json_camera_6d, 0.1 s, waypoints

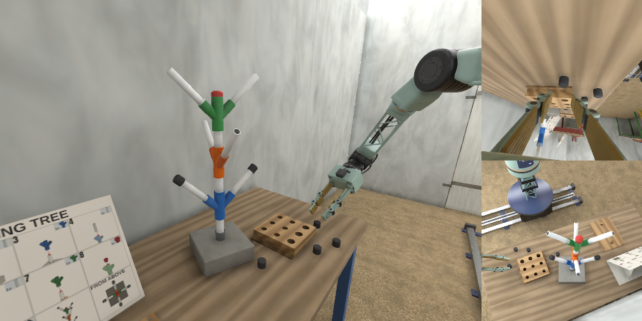R 341 218 950, -68 67 -29, 56 22 -80, 52. Camera 534, 1 -96 -27
{"arm": {"position": [0.341, 0.218, 0.950], "rotation": [0.471, 0.709, 0.525, 0.560, 0.219, -0.799], "gripper": 0.052}}

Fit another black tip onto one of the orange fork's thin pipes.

{"arm": {"position": [0.343, 0.223, 0.952], "rotation": [0.474, 0.704, 0.529, 0.555, 0.227, -0.800], "gripper": 0.052}}
